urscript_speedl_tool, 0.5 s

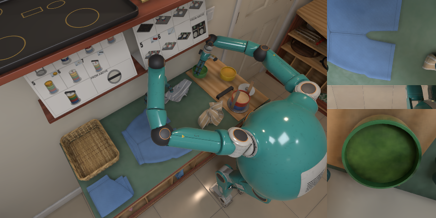R 232 1068 1077, -15 99 7, -46 -1 -89, 126, tips 0 -72 146, 12 71 147, -12 71 147. L -44 860 656, 1 100 0, 84 0 55, 126, tips 0 75 145, 12 -74 147, -12 -74 147. Base. Camera 1148, -2 83 56, 100 3 0

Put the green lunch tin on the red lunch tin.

speedl(in_tool([0.008, -0.001, 0.059, 0.00, 0.00, 0.00]), a=5) # right
rq_move(1) # right
set_thumb([0.000, 0.000, 0.000]) # right
set_index([0.000, 0.000, 0.000]) # right
set_middle([0.000, 0.000, 0.000]) # right
speedl(in_tool([0.000, 0.000, 0.000, 0.00, 0.00, 0.00]), a=5) # left
rq_move(0) # left
set_thumb([0.000, 0.000, 0.000]) # left
set_index([0.000, 0.000, 0.000]) # left
set_middle([0.000, 0.000, 0.000]) # left
set_base([0.000, 0.000, 0.000])
